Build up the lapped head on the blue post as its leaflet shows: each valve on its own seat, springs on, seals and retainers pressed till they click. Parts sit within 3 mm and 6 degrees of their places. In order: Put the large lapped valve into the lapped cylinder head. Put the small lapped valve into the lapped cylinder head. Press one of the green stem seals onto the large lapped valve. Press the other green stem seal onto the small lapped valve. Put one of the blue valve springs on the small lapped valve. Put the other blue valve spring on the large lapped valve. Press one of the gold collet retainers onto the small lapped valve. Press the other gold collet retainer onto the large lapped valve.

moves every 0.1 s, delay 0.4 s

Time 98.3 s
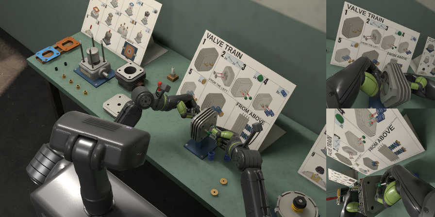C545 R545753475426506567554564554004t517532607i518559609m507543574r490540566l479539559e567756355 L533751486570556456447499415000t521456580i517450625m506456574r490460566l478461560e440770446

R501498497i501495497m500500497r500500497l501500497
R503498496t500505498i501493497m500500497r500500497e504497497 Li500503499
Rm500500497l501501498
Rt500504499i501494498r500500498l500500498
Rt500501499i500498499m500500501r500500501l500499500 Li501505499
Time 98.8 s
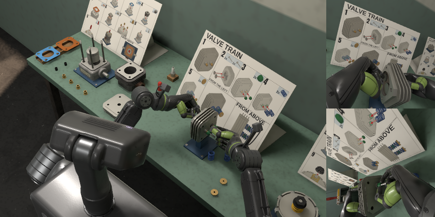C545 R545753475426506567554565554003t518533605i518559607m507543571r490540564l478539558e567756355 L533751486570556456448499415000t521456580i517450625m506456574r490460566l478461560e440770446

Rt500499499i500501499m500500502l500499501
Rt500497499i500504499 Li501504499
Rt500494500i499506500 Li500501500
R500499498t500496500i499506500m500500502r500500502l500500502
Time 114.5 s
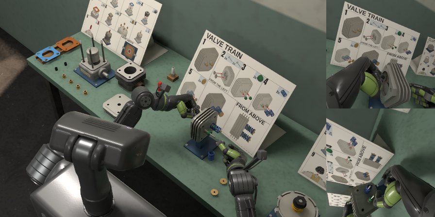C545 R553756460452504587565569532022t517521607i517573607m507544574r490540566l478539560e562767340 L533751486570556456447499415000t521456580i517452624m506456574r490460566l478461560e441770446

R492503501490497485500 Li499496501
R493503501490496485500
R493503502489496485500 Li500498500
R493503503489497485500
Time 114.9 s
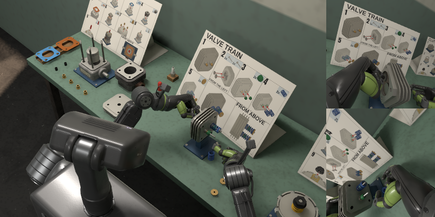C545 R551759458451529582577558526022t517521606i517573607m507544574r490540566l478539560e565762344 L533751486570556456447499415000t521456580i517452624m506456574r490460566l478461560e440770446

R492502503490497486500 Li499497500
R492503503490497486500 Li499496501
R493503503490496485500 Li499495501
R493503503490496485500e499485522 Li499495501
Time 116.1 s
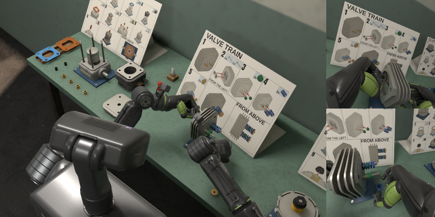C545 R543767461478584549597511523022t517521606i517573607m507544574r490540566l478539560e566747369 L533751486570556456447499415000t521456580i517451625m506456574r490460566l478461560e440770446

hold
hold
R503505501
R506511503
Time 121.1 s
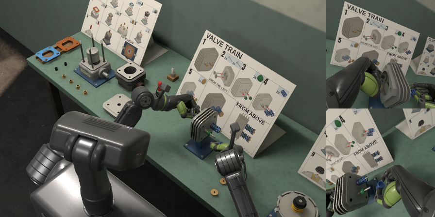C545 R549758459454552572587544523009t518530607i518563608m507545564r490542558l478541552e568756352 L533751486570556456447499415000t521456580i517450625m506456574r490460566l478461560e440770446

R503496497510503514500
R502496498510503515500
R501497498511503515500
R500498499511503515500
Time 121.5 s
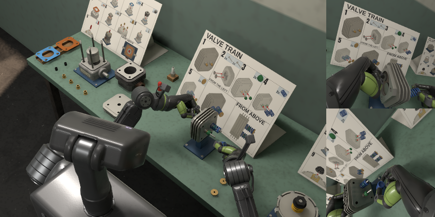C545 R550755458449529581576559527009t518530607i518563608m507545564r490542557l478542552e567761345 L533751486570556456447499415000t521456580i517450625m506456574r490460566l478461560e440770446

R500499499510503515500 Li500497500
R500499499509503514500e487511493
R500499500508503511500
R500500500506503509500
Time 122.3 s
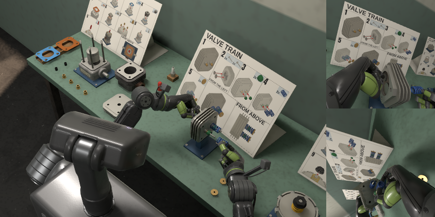C545 R551752458455482588550576541009t518530607i518563608m507545564r490542557l478542552e556772336 L533751486570556456447499415000t521456580i517450625m506456574r490460566l478461560e441770446

hold
R492499506501499500500 Li499497500
R485500513
R483499515
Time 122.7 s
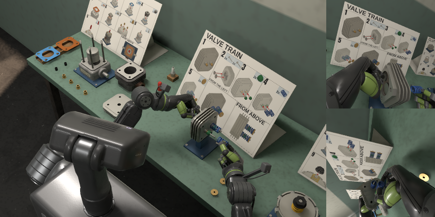C545 R552752458457478588548577542009t518530607i518563608m507545564r490542557l478542552e554773336 L533751486570556456447499415000t521456580i517450625m506456574r490460566l478461560e441770446

R486499512 Li499496501
R488499509e495501511
R490499508
R491499508
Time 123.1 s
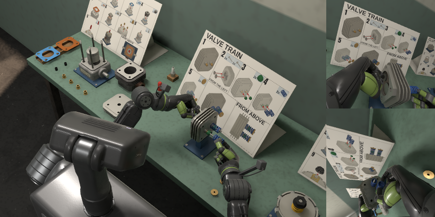C545 R548752462456478587547577544009t518530607i518563608m507545564r490542557l478542552e552774339 L533751486570556456447499415000t521456580i517450625m506456574r490460566l478461560e441770446

R492499507
R494499504 Li499497500
hold
hold
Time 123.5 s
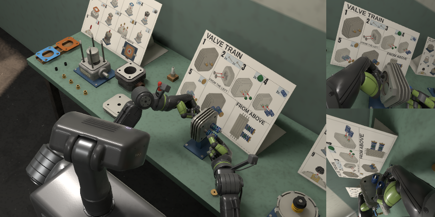C545 R543752466456478587547576544009t518530607i518563608m507545564r490542557l478542552e549775344 L533751486570556456447499415000t521456580i517450625m506456574r490460566l478461560e441770446

Rt499501499i500497499
Rt499500500i500499500
Rt500498500i500502500
Rt500495501i500504500
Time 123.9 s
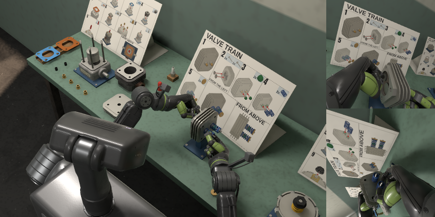C545 R541752468456478587547577543009t518530607i518563608m507545564r490542557l478542552e547775347 L533751486570556456447499415000t521456580i517450625m506456574r490460566l478461560e441770446

Ri500504500
Rt500498500 Li499497500
Ri500502500m500499504r500498503l501498502
Rm500500506r501497504l500499503 Li499496500
Rm500500506r500499506l501497504
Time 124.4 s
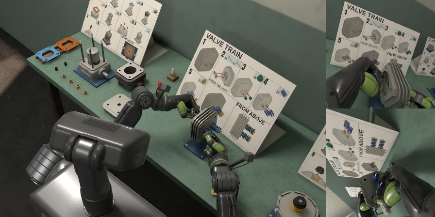C545 R541752468456478587547577543014t518526607i518566608m507545564r490542557l478542552e547775347 L533751486570556456447499415000t521456580i517450625m506456574r490460566l478461560e441770446

Rm500500506l501498503
Rr500501503l501499503
Rr500500502
Rm500500501r500500502
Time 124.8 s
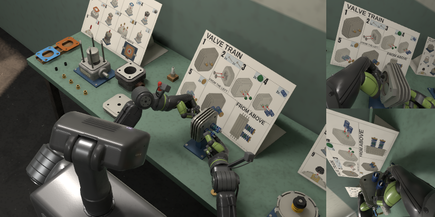C545 R541752468456478587547577543016t518525607i518568608m507544569r490540560l478540555e547775347 L533751486570556456447499415000t521456580i517451625m506456574r490460566l478461560e441770446

R505499494l500500501 Li499495501
R512499487r500500501l500500501
R516499484500499498500t499497499i499504499 Li499494501
R513499486500497496500
R510498489500495492500i499503500
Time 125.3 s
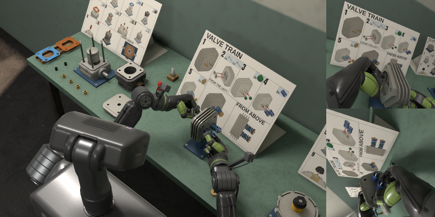C545 R541752468456478587547577543016t518525607i518568608m507544573r490540565l479539558e547775347 L533751486570556456447499415000t521456580i517451625m506456574r490460566l478461560e441770446

R506499490500493489500
R505499491500491486500
R504500491499490484500
R504500490499490484500
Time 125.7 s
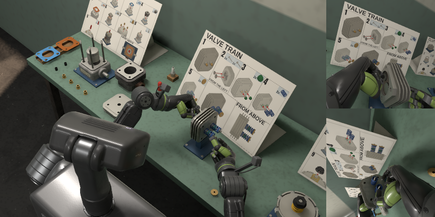C545 R546752463454479586549575544019t517523606i517571607m507544574r490540566l479539559e552774341 L533751486570556456447499415000t521456580i517450625m506456574r490460566l478461560e441770446

R503501490499490484500e524478491
R502501490499490484500
R502500491499490484500
R501500491499490484500
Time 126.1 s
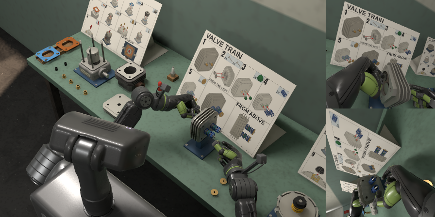C545 R548753459441490580557565550021t517522606i517572608m507544574r490540566l479539559e562767336 L533751486570556456447499415000t521456580i517450625m506456574r490460566l478461560e441770446

R500501491499490484500
R500501491499490484500
R500500491499490484500
R499501491499490484500
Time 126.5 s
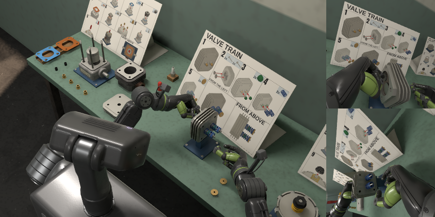C545 R549754455429507570563552558021t517522606i517572608m507544574r490540566l479539559e571759333 L533751486570556456447499415000t521456580i517449625m506456574r490460566l478461560e440770446

R498501491499490484500
R498501492499490484500
R499501492499490484500
R498501492499490485500 Li499496501
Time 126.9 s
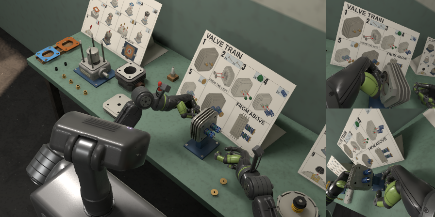C545 R549756451424526559564538567021t517522606i517572608m507544574r490540566l479539559e576752332 L533751486570556456447499415000t521456580i517449625m506456574r490460566l478461560e440770446

R497501492499490484500
R497502491499491484500
R498502491499491484500 Li500497500
R498501492499490484500 Li500498500
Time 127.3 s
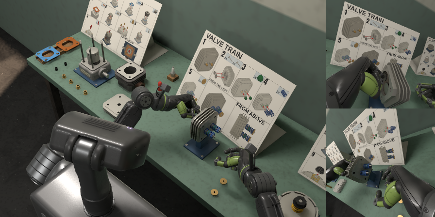C545 R548757447424545547561524575021t517522606i517572608m507544574r490540566l479539559e579747331 L533751486570556456447499415000t521456580i517449625m506456574r490460566l478461560e440770446

R497502492499490484500
R497502492499490484500
R496503492499490484500
R496502492499490484500
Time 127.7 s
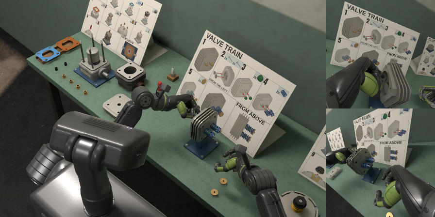C545 R548759444430561537555513582021t517522606i517572608m507544574r490540566l479539559e581743332 L533751486570556456447499415000t521456580i517449626m506456574r490460566l478461560e440770446

R496503492499490485500
R497503492499490485500
R497504492499490484500
R496503493499490484500e503492505
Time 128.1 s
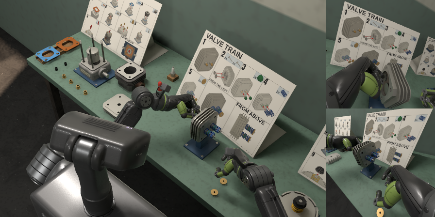C545 R547761440444579525542502591021t517522606i517572608m507544574r490540566l479539559e583740333 L533751486570556456447499415000t521456580i517450625m506456574r490460566l478461560e440770446

R496504492499490484500e503491505
R496504492499491484500
R497505492499491484500
R496505493499490484500
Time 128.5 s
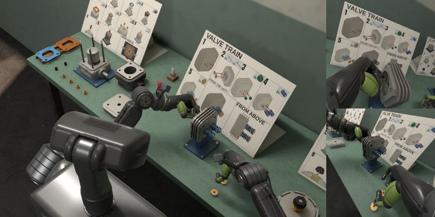C545 R547763436460590516528495596021t517522606i517572608m507544574r490540566l479539559e584737334 L533751486570556456447499415000t521456580i517450625m506456574r490460566l478461560e440770446

R496505493499490484500
R496505492499490484500
R497506492499490485500 Li499497500
R497507493499490485500
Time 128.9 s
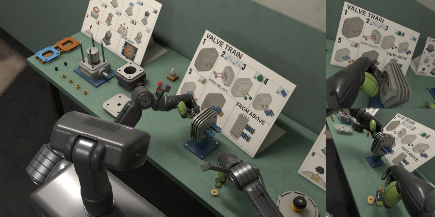C545 R546766433478597511514492599021t517522606i517572608m507544574r490540566l479539559e585734336 L533751486570556456447499415000t521456580i517450625m506456574r490460566l478461560e441770446

R497507493499490484500 Li499496500
R497507493499490484500
R498508493499491485500
R498507494500492487500
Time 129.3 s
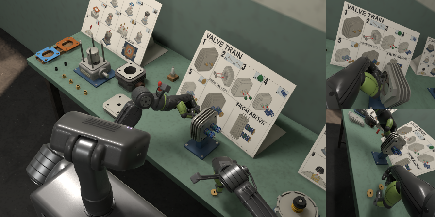C545 R545769430503600507495493600021t517522606i517572608m507544574r490540566l479539559e585733338 L533751486570556456447499415000t521456580i517450625m506456574r490460566l478461560e441770446

R499505496500494490500
R499503497500497494500
R499500498500499498500
hold
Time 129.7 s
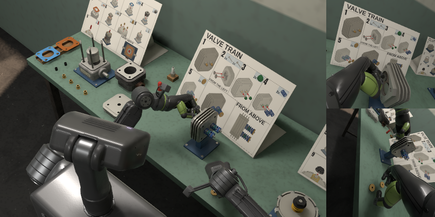C545 R545772428522597507481497598021t517522606i517572608m507544574r490540566l479539559e585733340 L533751486570556456447499415000t521456580i517450625m506456574r490460566l478461560e441770446

R500499499
hold
R500504499
R501513499
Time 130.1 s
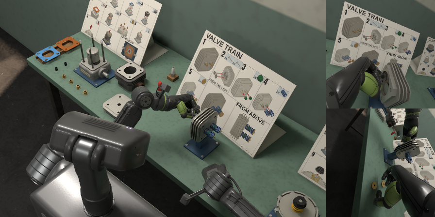C545 R545774427534594509474500597021t517522606i517572608m507544574r490540566l479539559e585733341 L533751486570556456447499415000t521456580i517450625m506456574r490460566l478461560e441770446

R501518499
R500515499
R500509499
R500504499
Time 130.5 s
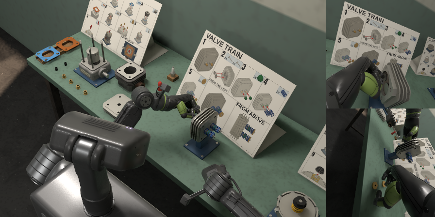C545 R545775427534594509474500597021t517522606i517572608m507544574r490540566l479539559e585733340 L533751486570556456447499415000t521456580i517450625m506456574r490460566l478461560e441770446

R500501499
hold
Rt501505500i501496500
hold
